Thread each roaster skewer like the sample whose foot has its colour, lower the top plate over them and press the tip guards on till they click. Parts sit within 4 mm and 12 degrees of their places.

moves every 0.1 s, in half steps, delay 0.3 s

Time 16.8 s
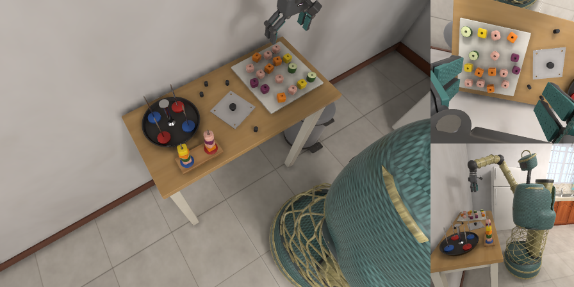C564 R547656427500600500411500455112e661568404

hold
B500500502
B500500507
B500500513
B500500520
R499500499 B500500527
B500500533
B500500539
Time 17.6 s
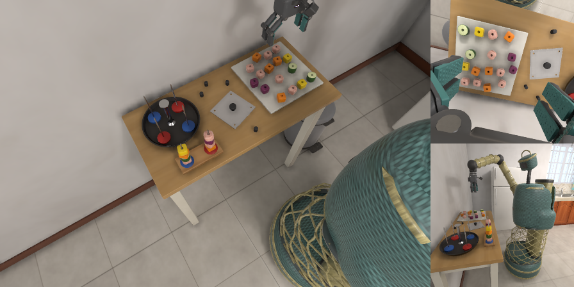C564 R543656425500600500412500452112e659568405

R499500499 B500500545
R497500497 B500500551
B500500556
B500500561
B500500566
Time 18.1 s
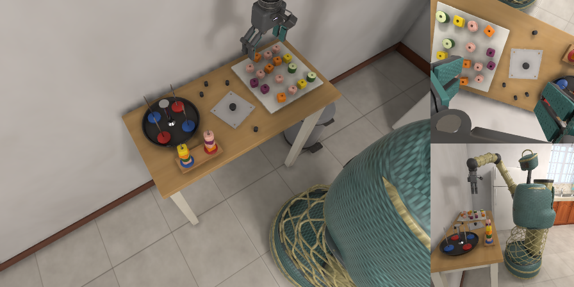C564 R525656411500600500420500440112e644568408

B500500570
R499500499 B500500573
B500500576
B500500578
B500500580
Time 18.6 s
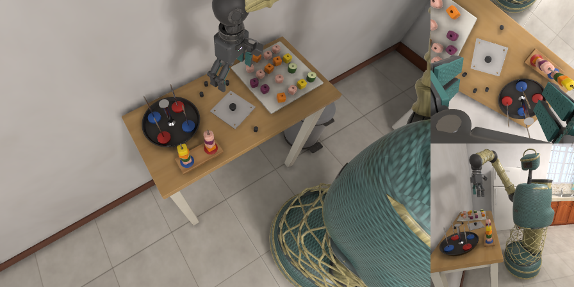C564 R499656382500600500437500422112e616568409

B500500582
B500500584
B500500584
B500500583
B500500583
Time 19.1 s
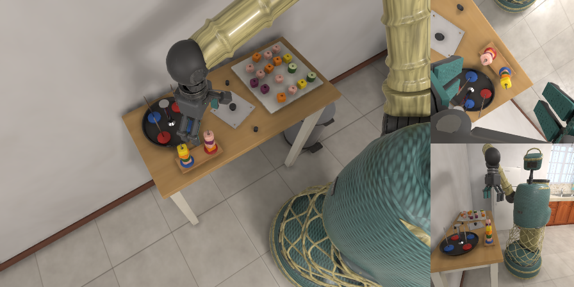C564 R478656339500600500464500407112e582568400

B500500582
B500500580
B500500578
B500500575
B500500572
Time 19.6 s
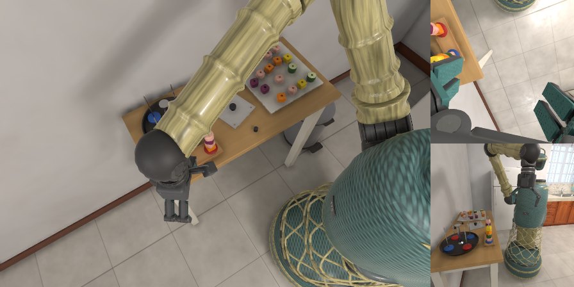C564 R471656290500600500495500400112e550568381

B500500568
B500500564
B500500559
B500500554
B500500549
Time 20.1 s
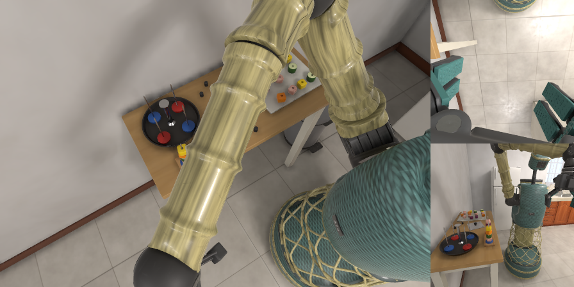C564 R478656247500600500523500403112e529568356

B500500543
B500500537
R500500503 B500500531
B500500525
B500500518
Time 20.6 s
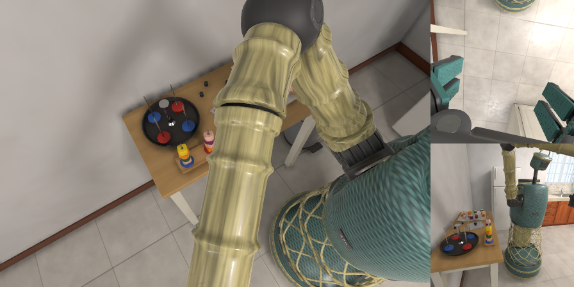C564 R490656220500600500541500409112e519568335

R499498501 B500500511
B500500505
B504500501
B513500500
B523500499
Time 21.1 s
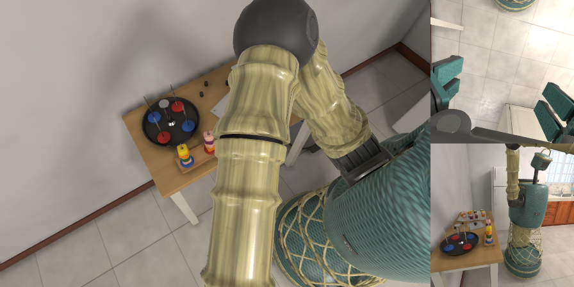C564 R495656210500600500547500412112e515568326

B532500499
B540500499
B548500500
B554500500
B560500499
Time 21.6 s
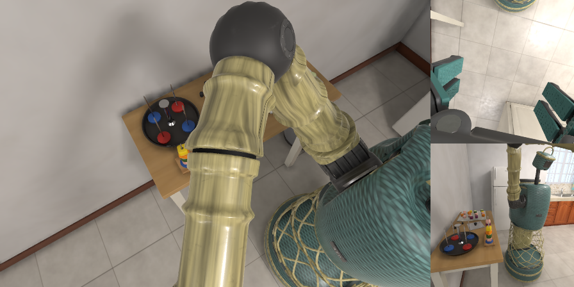C564 R485656205500600500547500412112e507568322

B564500499
B567500500
B568500500
B568500500
B566500500
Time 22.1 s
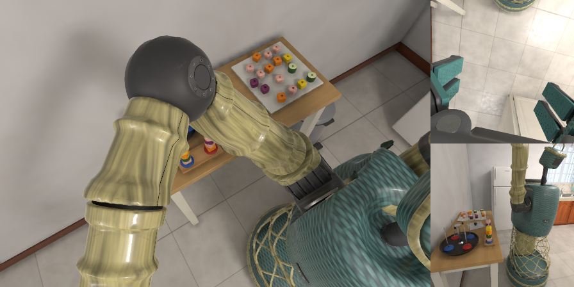C564 R457656191500600500547500412112e480568308

B562500499
B558500499
B552500500
B545500500
B536500500
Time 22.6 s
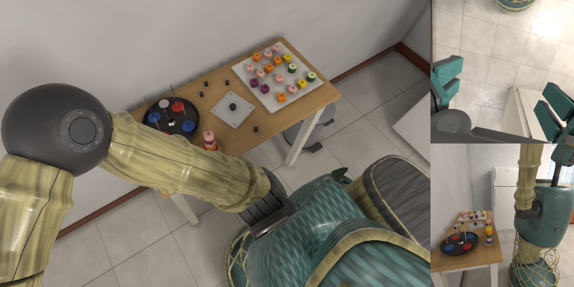C564 R422656173500600500547500412112e442568288

B527500500
B518500500
B509500500
B502500498
B499500493
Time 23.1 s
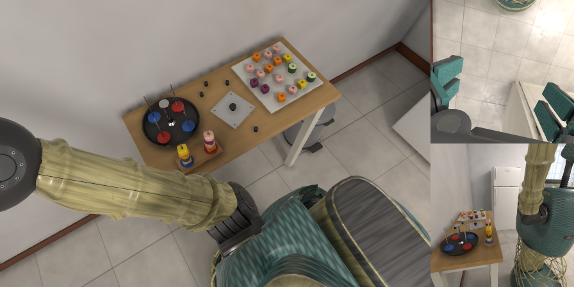C564 R406656164500600500547500412112e428568280

B499500487
B500500481
B500500475
R500500503 B500500469
B499500464
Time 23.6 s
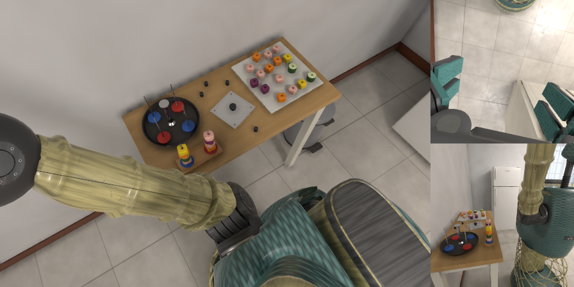C564 R403656168500600500545500410112e427568282

B499500459
B500500454
B500500449
B500500444
B500500440
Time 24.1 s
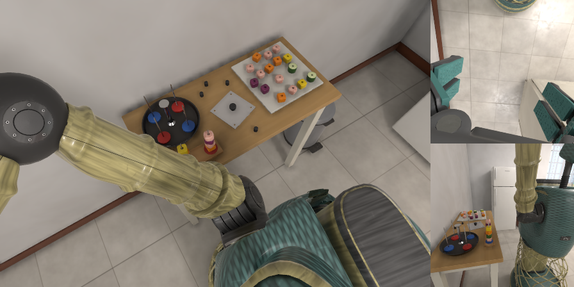C564 R394656187500600500532500405112e432568295

B500500436
R500500500 B500500432
B500500429
B500500426
B500500423
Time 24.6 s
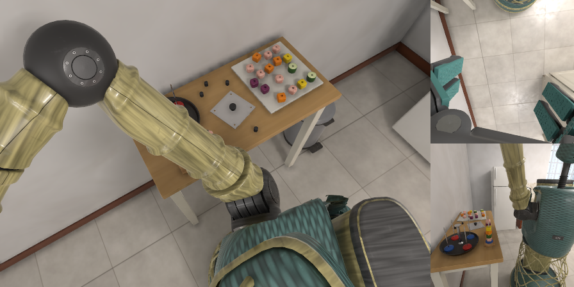C564 R384656221500600500510500400112e445568317

R500498500 B500500421
B500500419
R501500501 B500500418
B500500416
B500500416
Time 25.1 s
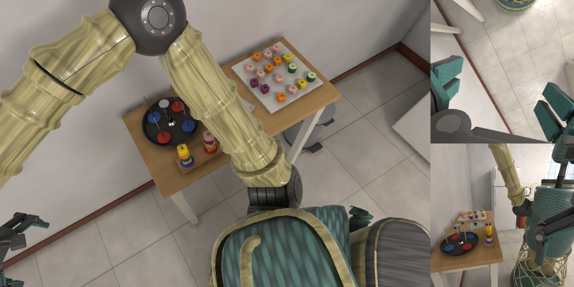C564 R383656266500600500481500402112e469568341

B500500415
B500500415
B500500416
B500500418
B500500419
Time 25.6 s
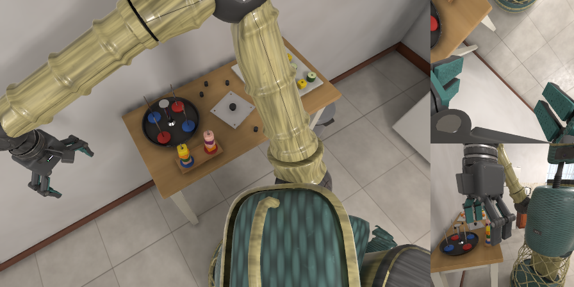C564 R397656315500600500450500413112e502569358

B500500420
B500500422
B500500425
B500500428
B500500432
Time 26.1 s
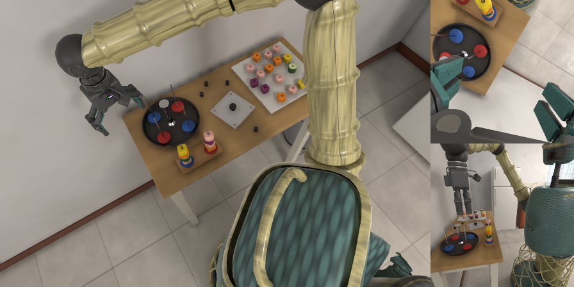C564 R425656355500600500426500433112e539569363

R499500499 B500500435
B500500439
B500500443
R499498499 B500500448
B500500452
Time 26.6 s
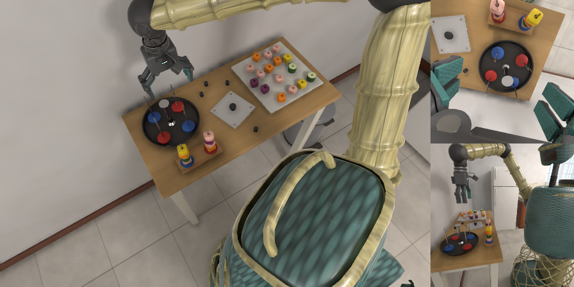C564 R458656380500600500411500455112e570569358

B500500457
R499500499 B500500463
B500500469
B500500474
R497500500 B500500479
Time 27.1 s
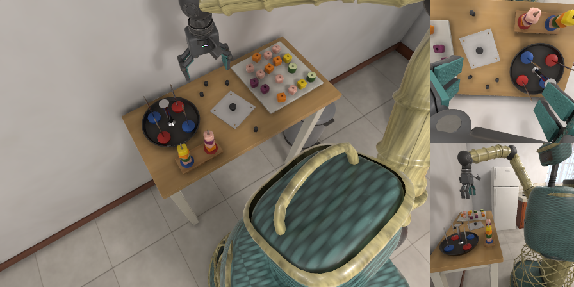C564 R484656393500600500404500472112e591568350

B500500485
R496500499 B500500491
hold
hold
R500500500
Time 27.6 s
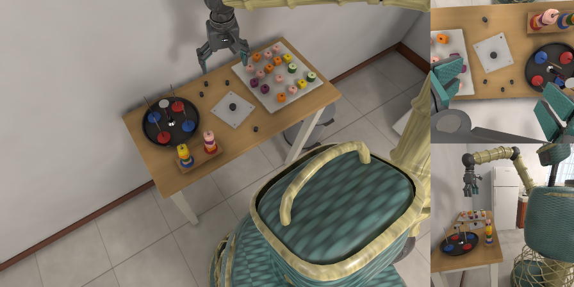C564 R496656397500600500402500480112e600568344

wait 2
R510504513500502500460
R522510529499506499460
R539520552496516499460
R551528568496524499460
R557530577494528500470e522522529
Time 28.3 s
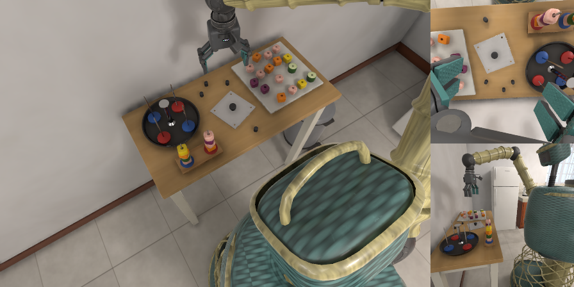C564 R496656398500600500402500481110e601569344

R558530578494530500500e522526532
R558534581494532500500e518526531
R558534581496530499500e515526531
R558536578497530500500e515528531
R558536578496530502500e515528531
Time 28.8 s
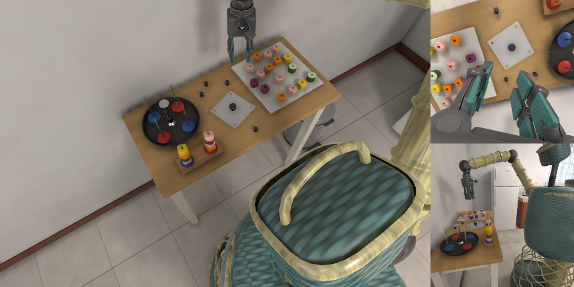C564 R510663416500600495400500503039e605574351

R558538578494530500500e512532534
R557540577496530502500e511532535
R557542577496530502500e512536534
R557542577496532502500e511538535
R555544575496530502500e509540537
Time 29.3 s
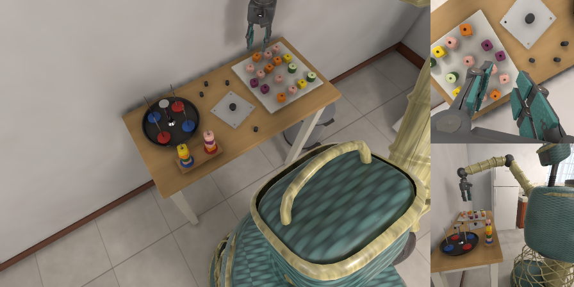C564 R526673438497599490405500531039e609582360

R554548574497530503500e509542537
R552552572497530503500e509546537
R552554570497530503500e508548538
R547558564497530503500e508548535
R541560556497528503500
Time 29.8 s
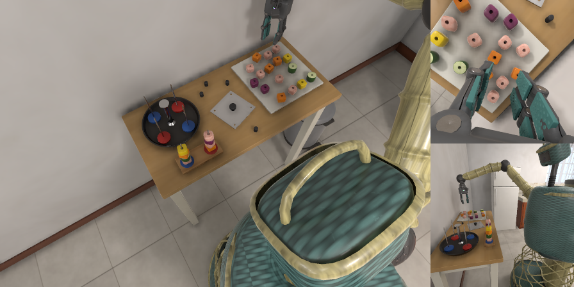C564 R542686459491599487418500558039e612593371

R531556543499522504500
R520550528500518503500
R512540514500512500500
R503526506500506500500
R499512501
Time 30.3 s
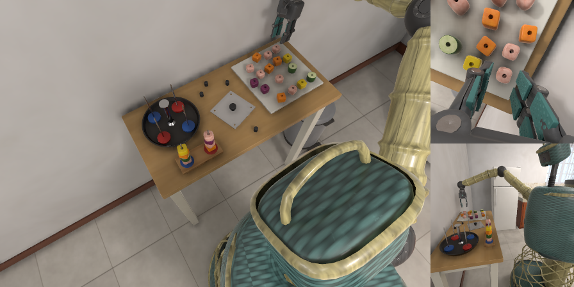C564 R555703476483598486437500578039e614608381

R499504499
hold
hold
R499508501500496500500
R497518503500492500500
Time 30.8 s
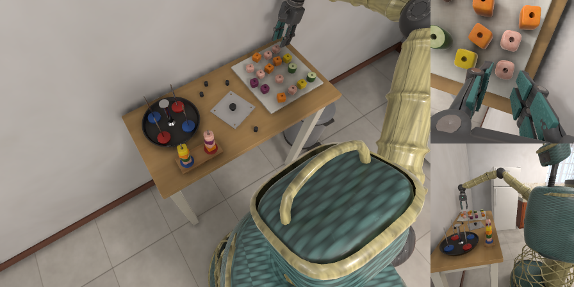C564 R556708477483598487441500581039e614610383

R497530503500492500500
R497532503
R497528500500498500500e504518510
R499520499
R501510499
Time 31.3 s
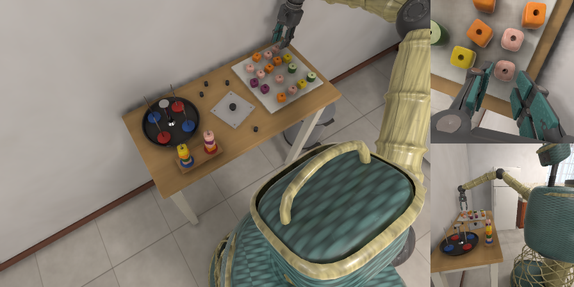C564 R556712478483598486437500578039e613612384

hold
hold
R499500499500500500489
R500500500
hold
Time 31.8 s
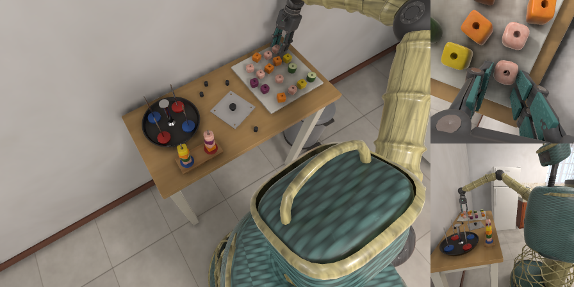C564 R556717478483598486437500577039e614615386

hold
hold
hold
R499480499
R496458496
R481438482
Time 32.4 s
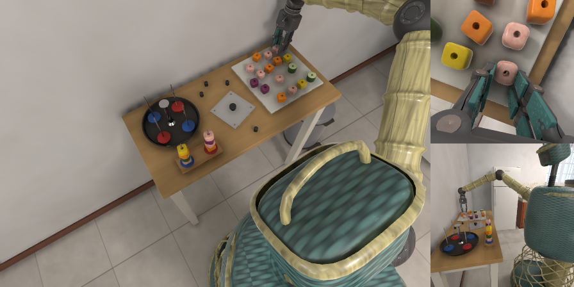C564 R556717478483598486437500577030e614615386

R464430465
R447436446e494446466
R435450432e489448465
R429462426500500500500e482450466
R426466427e480452466
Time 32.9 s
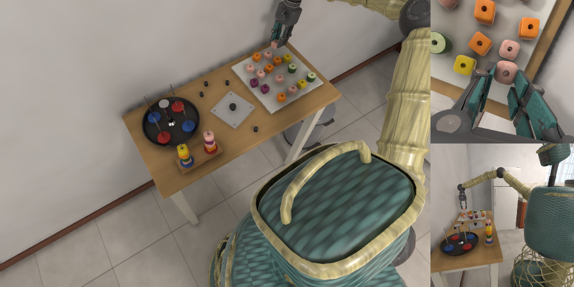C564 R552705474483598486437500577030e613607381

R425468425e478456468
R425470425e474460469
R425474425e471462469
R425476425e470462471
R425476422e468464470
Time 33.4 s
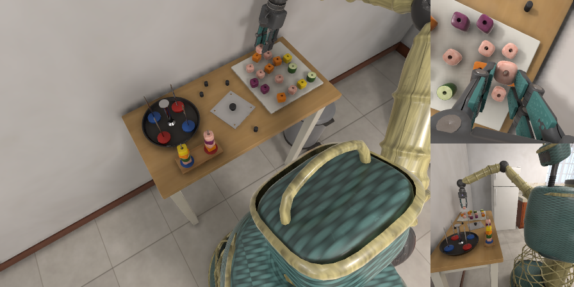C564 R532694455483598487437500577030e608593372

R426476424e467466468
R426478424e465470470
R423478424e463470470
R423480424e461472471
R423478424e460474470
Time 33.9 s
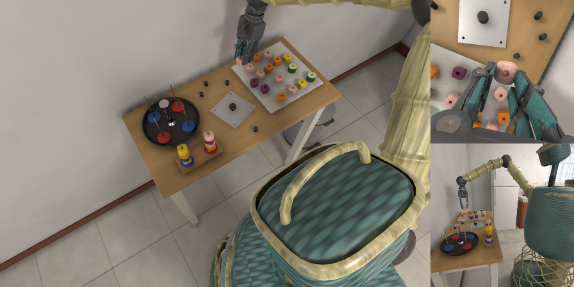C564 R512688434484598487437500577030e599583363

R426480424e460476470
R425482422e457476470
R425484422e454478470
R425484425e453482468
R426484427e454484470
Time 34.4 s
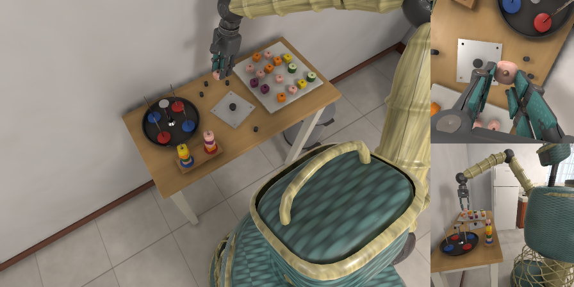C564 R489682411484598486437500578030e585573352

R432488429e457486473
R442490439e463490475
R452494451e468494481
R465498467e477496489
R478500479e486498495
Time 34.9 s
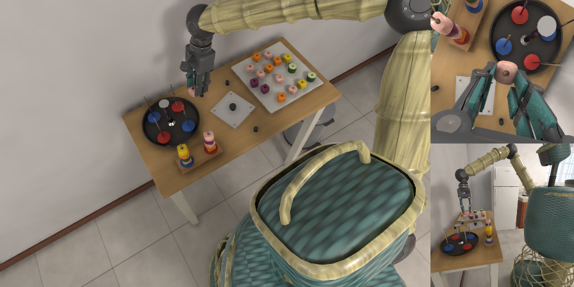C564 R471678392484598486437500577030e574569345

R490500490e494500497
hold
hold
hold
R501508499
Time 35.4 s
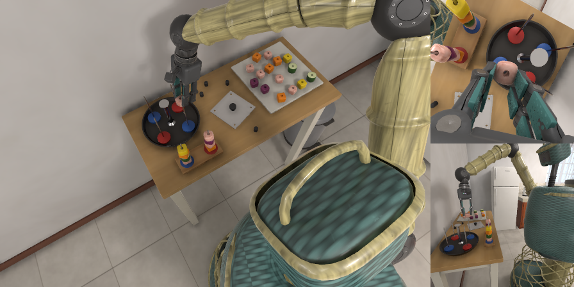C564 R462678384483598486437500577030e568568342

R501516499
R503522500
R500528500
R500548500
R500568500e482520524
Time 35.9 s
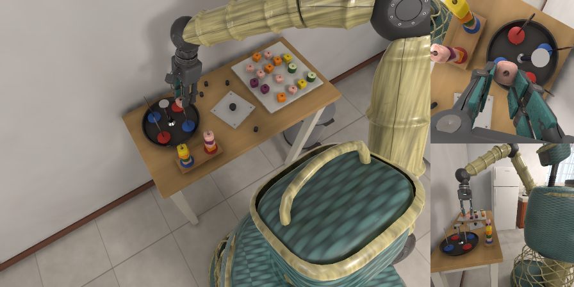C564 R462679384483598486437500577030e568569342

R500586500e478526532
R500592500e471530533
R501588499e469528529
R500576500e474526525
R500554500e479520519
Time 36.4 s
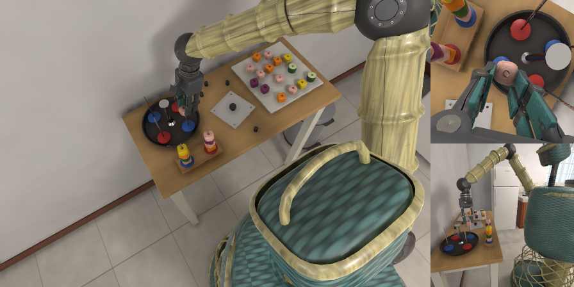C564 R462695384483598486437500577030e563573347

R501536499501500499510e486514512
R501516499e493506504
Re497502500
hold
hold
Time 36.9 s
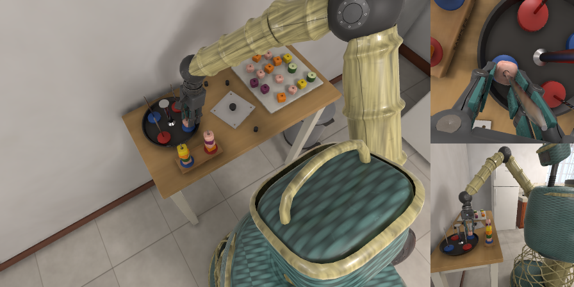C564 R463713384484598486437500577030e557580354

hold
R500480500
R500456500500500500503
R500426500
R499404499
R499394499e539466468
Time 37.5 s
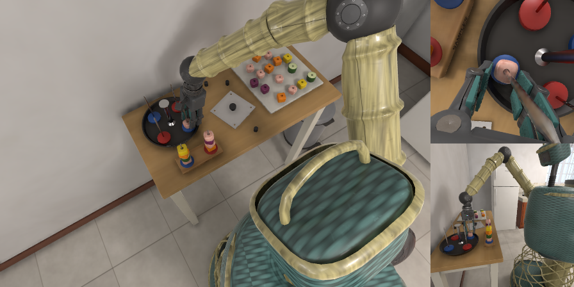C564 R463712384484598486437500577040e557579353

R504394501
R530416515
R559444526
R583474535499498501500e578494505
R597496543e584500514
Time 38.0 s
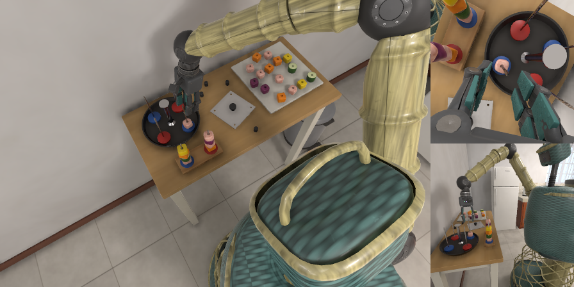C564 R463687384484598487437500577043e566570345

R601508545e579504513
R600510543e575506511
R601512542e574508510
R601514545e571508510
R601518545501498499500e569512508
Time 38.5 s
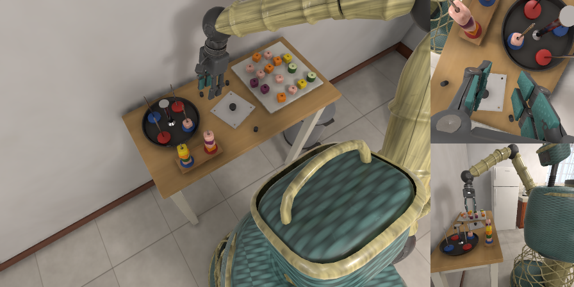C564 R485680394483597486436500577043e586568345

R600518543e568514507
R600518543e567516506
R600518543e564518506
R600520543e561520506
R600520543500498497500e561522506
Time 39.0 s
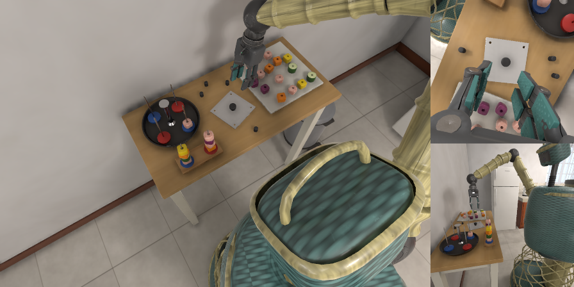C564 R513684405483598486435499576043e607572347

R598522542e558524506
R597524543e557526504
R599524545e557526504
R599526545e555528506
R597528543500498500500
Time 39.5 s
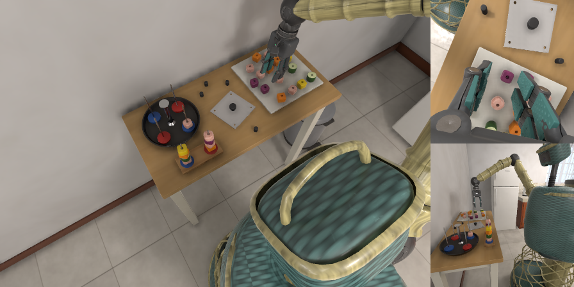C564 R541689417483598486435500576043e626578349

R596530542
R591532541e543532508
R586534538e541532509
R571534532e533530509
R554534524e521524509
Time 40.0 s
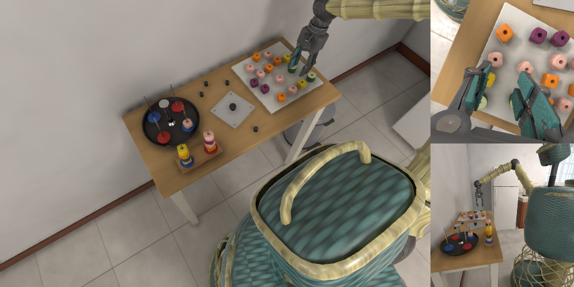C564 R569697429483597485434500575043e641586350

R533530515e510518510
R516522507501498499500e504510507
R506512503e502504504
Re499500501
hold
